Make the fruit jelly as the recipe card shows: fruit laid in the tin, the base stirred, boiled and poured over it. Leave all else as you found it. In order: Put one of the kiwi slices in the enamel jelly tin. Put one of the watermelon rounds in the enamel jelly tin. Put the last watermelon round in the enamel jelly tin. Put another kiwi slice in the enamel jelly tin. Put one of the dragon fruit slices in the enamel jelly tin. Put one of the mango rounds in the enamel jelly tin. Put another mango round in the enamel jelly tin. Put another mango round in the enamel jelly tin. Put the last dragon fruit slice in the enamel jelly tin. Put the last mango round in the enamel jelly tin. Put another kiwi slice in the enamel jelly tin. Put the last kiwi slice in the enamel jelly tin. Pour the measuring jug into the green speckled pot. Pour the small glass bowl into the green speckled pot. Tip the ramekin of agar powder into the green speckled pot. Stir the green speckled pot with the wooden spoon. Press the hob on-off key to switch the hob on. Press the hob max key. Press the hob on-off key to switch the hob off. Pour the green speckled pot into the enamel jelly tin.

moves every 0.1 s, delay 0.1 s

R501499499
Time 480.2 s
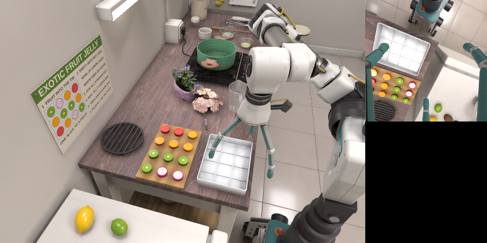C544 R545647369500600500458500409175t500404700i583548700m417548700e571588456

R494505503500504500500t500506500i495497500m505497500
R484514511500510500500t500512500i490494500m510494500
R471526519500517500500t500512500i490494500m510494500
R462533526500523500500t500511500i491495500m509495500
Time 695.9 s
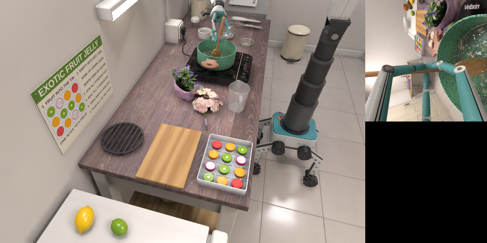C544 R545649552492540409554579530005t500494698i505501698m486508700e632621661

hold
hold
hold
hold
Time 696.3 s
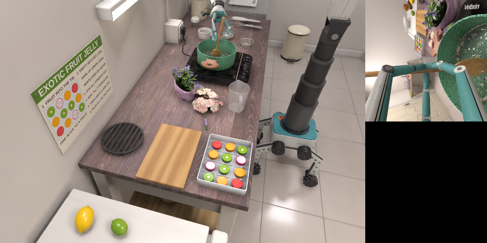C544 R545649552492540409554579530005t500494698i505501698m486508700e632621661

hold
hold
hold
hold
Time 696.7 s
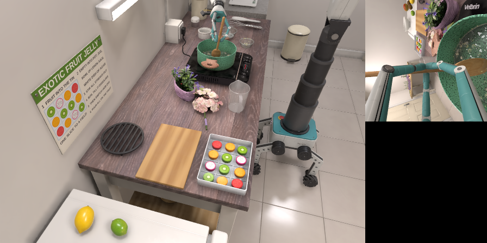C544 R545649552492540409554579530005t500494698i505501698m486508700e632621661

hold
hold
hold
hold
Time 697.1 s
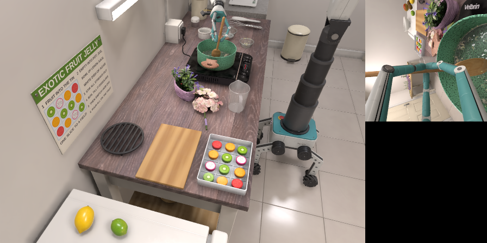C544 R545649552492540409554579530005t500494698i505501698m486508700e632621661

hold
hold
hold
hold
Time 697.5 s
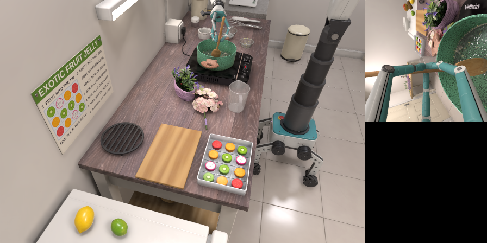C544 R545649552492540409554579530005t500494698i505501698m486508700e632621661

hold
hold
hold
hold
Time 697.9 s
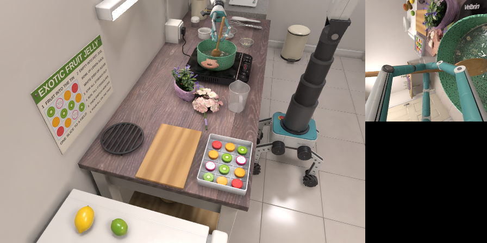C544 R545649552492540409554579530005t500494698i505501698m486508700e632621661

R500486499
R501471500
R503454508502498502500
R507448519505495503500e493469519
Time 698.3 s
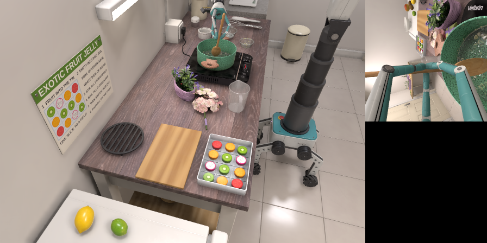C544 R545642553493541409553579531005t500494698i505501698m486508700e631618663

R512453535508491505500t500507498m516490493e495465524
R515464547511488507500
R518479555513485508500
R519490558514484509500
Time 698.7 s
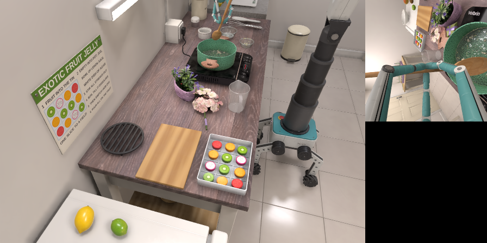C544 R550629568500551414542578546005t500493698i505501698m487508699e631606672

R520503558514484509500
R519510558514485509500
R519517556514485508500
R519522555514486508500m514489494
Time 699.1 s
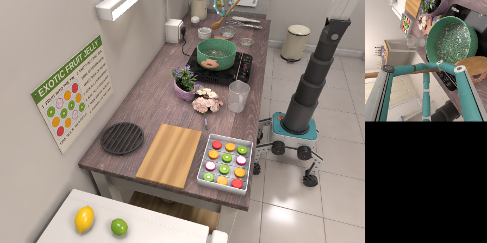C544 R557633590508565424523573565005t500493698i505501698m487508699e634601680

R519526553514486508500e513493519
R519528552513486508500e514494519
R518528552513486508500
R518529552513486508500
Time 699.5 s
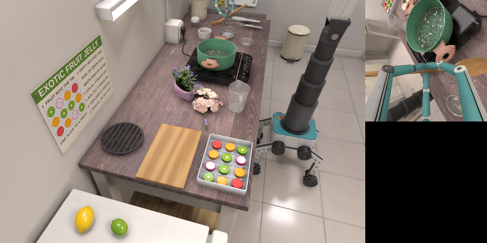C544 R563643610513577437504563578006t500493698i505501698m487508699e640599687

R518529551513486508500
R519530551513486508500
R519530551513486508500
R519529551514487508500
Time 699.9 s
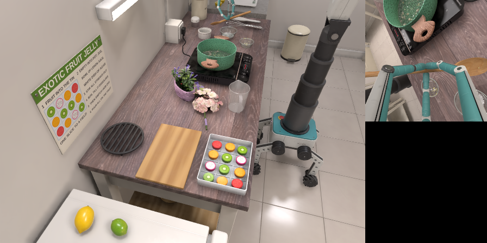C544 R570655630514587452485550585006t500493698i505501698m487508699e647600694

R519529551514487508500
R520529551514487508500
R520530552513486508500e526499519
R520530552513486508500
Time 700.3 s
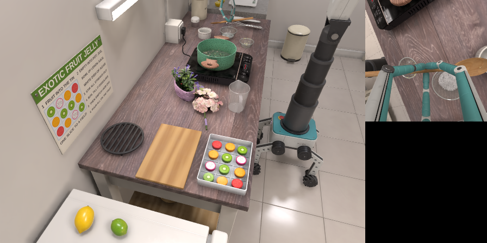C544 R576666649511594469467533588006t500493698i505501698m487508699e656601700

R519529552513486508500
R520530551513487508500
R520530551513487508500
R520530550513487508500
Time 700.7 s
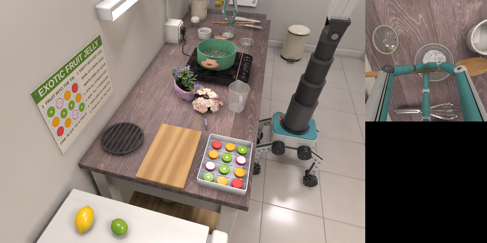C544 R582678669506599485450516585006t500493698i505501698m487508699e666601706

R520531549513487508500
R518531545512488507500
R514530533509491505500
R508528520505495503500
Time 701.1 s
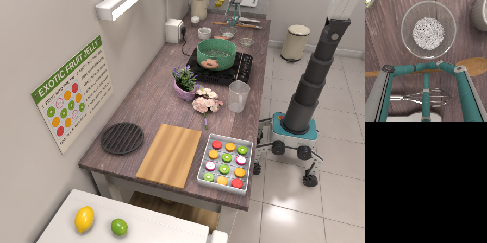C544 R588689686499600499437500578006t500493698i505501698m487508699e677603710

R503526508
R502523502501499501500
R501514499
R501506498e499500500
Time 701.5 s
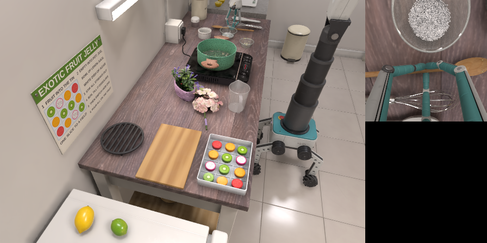C544 R589698689497600501436498577006t500493698i505501698m487508699e678606710

hold
hold
Rt500509497i488495496m515490494
hold
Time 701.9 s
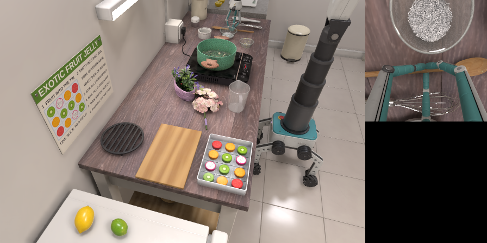C544 R589698689497600501436497577005t500493698i505501698m487508699e678605710

Ri487495495
hold
hold
hold
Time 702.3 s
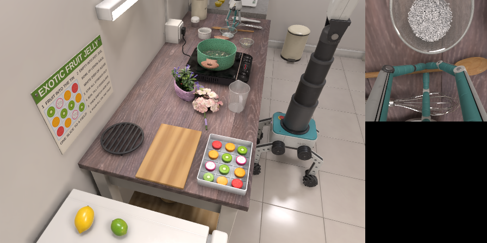C544 R589698689497600501436497577005t500493698i505501699m487508699e678605710

hold
hold
hold
hold
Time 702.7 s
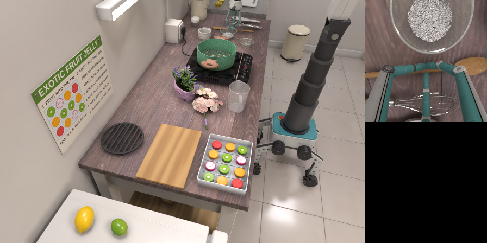C544 R589698689497600501436497577005t500493698i505501699m487508699e678605710

hold
hold
hold
Ri488494494m515491494
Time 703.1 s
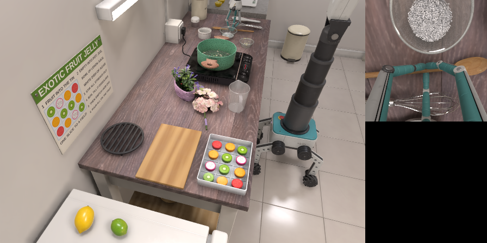C544 R589698689497600501436497577005t500493698i505501699m487508699e678605710

hold
hold
hold
Ri487495495m515490494
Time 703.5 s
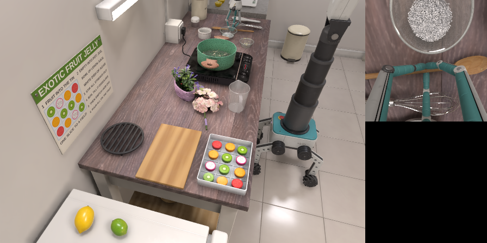C544 R589698689497600501436497577005t500493698i505500699m487508699e678605710

hold
hold
hold
hold
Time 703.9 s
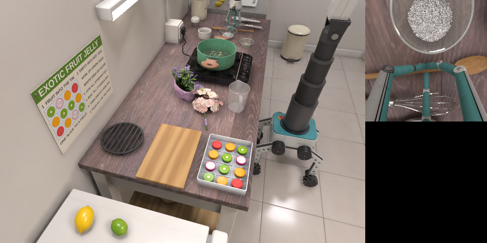C544 R589698689497600501436497577005t500493698i505500699m487508699e678605710

hold
hold
hold
hold
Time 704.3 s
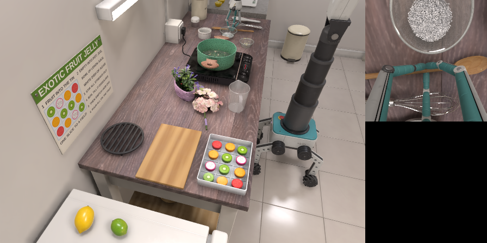C544 R589698689497600501436497577005t500493698i505500699m487508699e678605710

hold
hold
hold
hold
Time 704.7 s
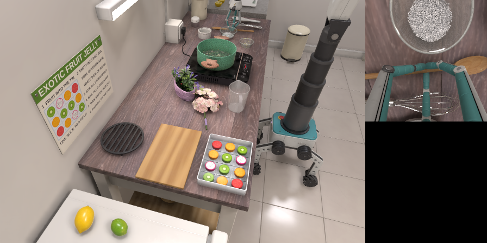C544 R589698689497600501436497577005t500493698i505500699m487508699e678605710

hold
hold
hold
hold
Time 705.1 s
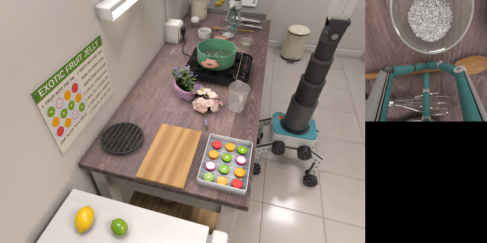C544 R589698689497600501436497577005t500493698i505500699m487508699e678605710

hold
hold
hold
hold
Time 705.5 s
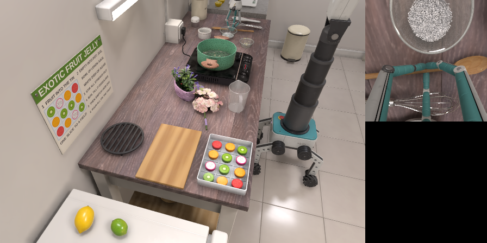C544 R589698689497600501436497577005t500493698i505500699m487508699e678605710

hold
hold
Rt500508497i489496495m513491495
Rt500504499i495498498m506496498
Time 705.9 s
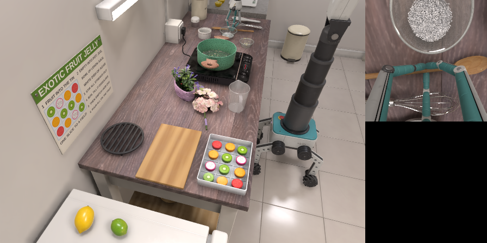C544 R589698689497600501436497577005t500493698i505501699m487508699e678605710

R501497499t500499500i501500500m499500500
Rm499500500
R500496499t500498500i501501500m499501500
R500494498t500498500i502501500m499501500
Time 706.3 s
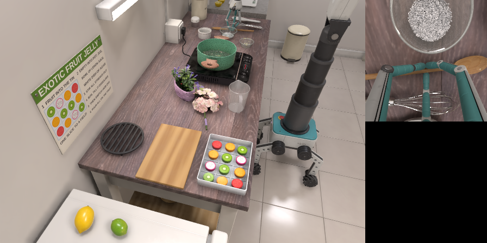C544 R589698689497600501436497577010t500492699i507501699m485509700e678605710

R501483499t500496500i503502500m497502500
R504470502t500491500i510507500m495503499
R511460513501498501500m497501499
R520458524501496502500t500494501i506506500m499500500
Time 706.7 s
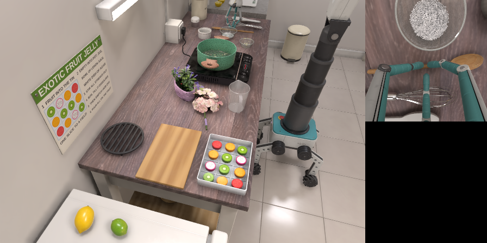C544 R589690690496600501435497576024t500483699i515507699m481512699e680602712

R528461535501495502500m502498500
R533465540501494503500
R534467543502494503500m502499500
R534468543502494503500
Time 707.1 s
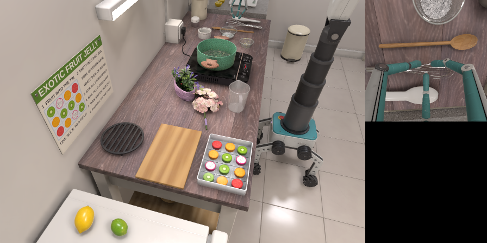C544 R599677704493600502431493572026t500481700i516509699m483510699e695593717

R534468543502494503500
R534468543501494503500
R534468543501494503500
R534468542501494503500
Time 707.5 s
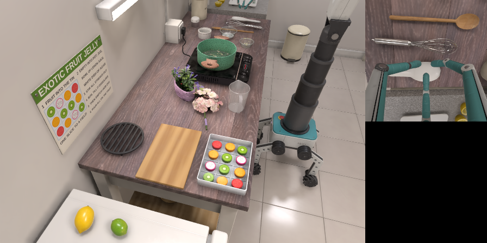C544 R611666720488599503426489566026t500481700i516510699m483510699e711584719

R531471539502494503500
R527475533502495503500
R517484521
R509491509
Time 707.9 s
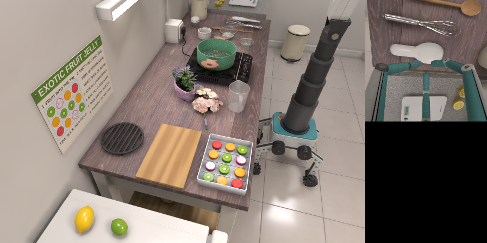C544 R620658732484599504422485561026t500481700i516510699m483510699e723577719

hold
hold
hold
hold
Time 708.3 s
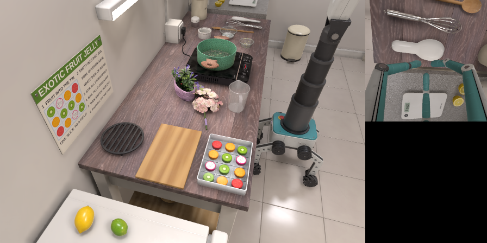C544 R621657733484599504422485561026t500481700i516510699m483510699e723577718

hold
hold
hold
hold
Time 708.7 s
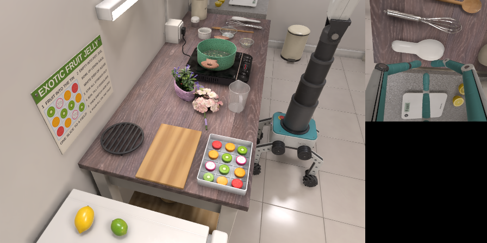C544 R621657733485599504422485561026t500481700i516510699m483510699e723577718

hold
B500502500
B499508500
B498515500
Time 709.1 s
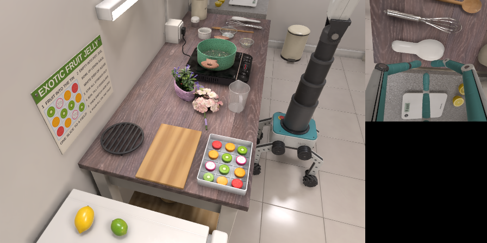C544 R621658733485599504422485561026t500481700i516510699m483510699e723577717

B498523500
B497530500
B496537500
B495542500
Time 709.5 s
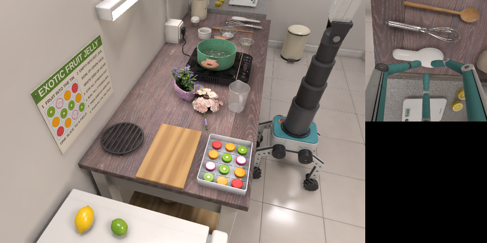C544 R618658721485599504422485561026t500481700i516510699m483510699e721577706

B495547499
B495552499
B494557500
B493561500
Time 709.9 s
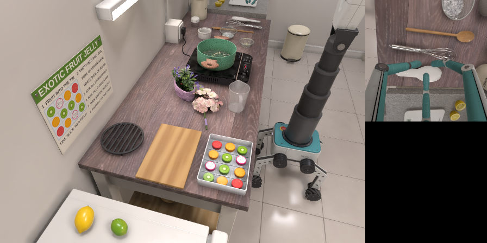C544 R615657699485599504422485561026t500481700i516510699m483510699e717577684

B493565500
B493569499
B493571499
B492573500
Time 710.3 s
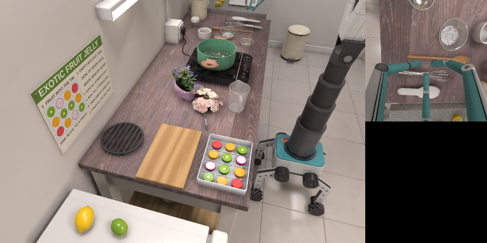C544 R610657670485599505423485562026t500481700i516510699m483510699e712577655

B492573500
B492574500
B492573499
B492573499
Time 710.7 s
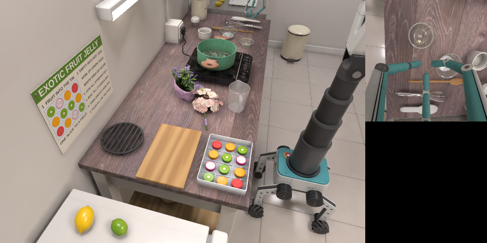C544 R605657639485599505423485562026t500481700i516510699m483510699e707577624

B493571500
B493569500
B493566499
B493562499
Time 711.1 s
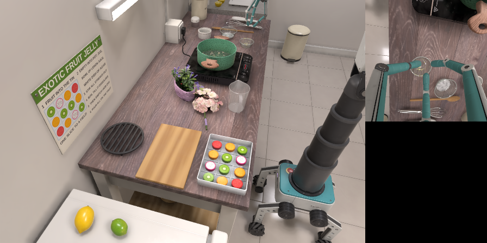C544 R600657610485599505423485562026t500481700i516510699m483510699e702577595

B494558500
B494553500
B495548500
B496542500
